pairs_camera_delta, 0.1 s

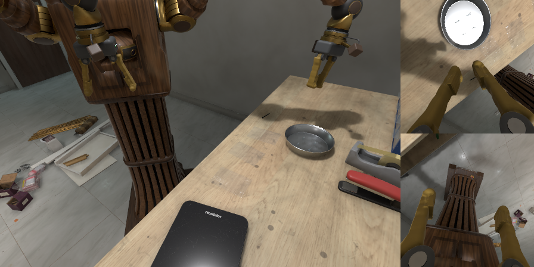R -237 -120 571, 6 79 61, -99 13 -6, 100. L 367 -161 689, -16 87 46, -84 13 -53, 20. Camera 499, -6 -79 -61

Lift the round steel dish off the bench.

R: position x=+0 y=+0 z=+0 rotation rx=+0.0 ry=+0.0 rz=+0.1 | L: position x=+45 y=+45 z=+30 rotation rx=-3.2 ry=-8.8 rz=-1.4
